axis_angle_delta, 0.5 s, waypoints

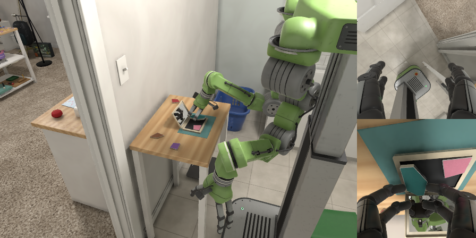R 479 -160 875, 41 -3 -91, 8 100 0, 36, tips 18 -27 131, 18 25 131, -18 18 129, -18 -18 129. L 237 422 926, 20 3 -98, 79 -60 14, 126, tips 18 74 147, 18 -74 147, -18 -74 147, -18 74 147. Base. Camera 130 934 1644, 31 -76 -57, -94 -35 -3

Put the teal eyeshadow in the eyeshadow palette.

right position: 0.0 0.1 -0.7; rotation: 0.18 -0.98 0.01 1.0; gripper: 2.1; thumb: 0.0 0.5 -0.1; index: 0.0 -0.7 -0.2; middle: 0.0 0.1 -0.1; ring: 0.0 0.0 0.0
left position: 0.0 0.0 0.0; rotation: 0.89 -0.45 -0.03 0.1
base: 0.0 0.0 0.0
